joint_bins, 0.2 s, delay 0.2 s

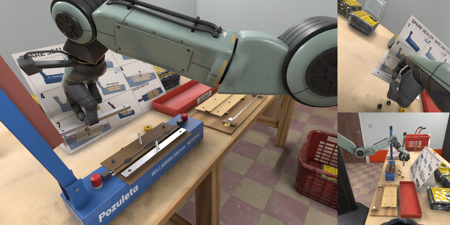R joints -92 41 69 -21 -82 35, 115 730 109, -2 -4 -100, 59 81 -5, 2, tips 23 40 129, 28 68 131, 8 54 76, -14 52 67. Torso joints 632. Base. Camera -239 406 352, 83 28 -48, 27 -96 -9

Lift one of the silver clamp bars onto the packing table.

128 128 109 125 146 136 1 128 128 128 128 128 128 128 128 128 128 128 128 128 128 128 128
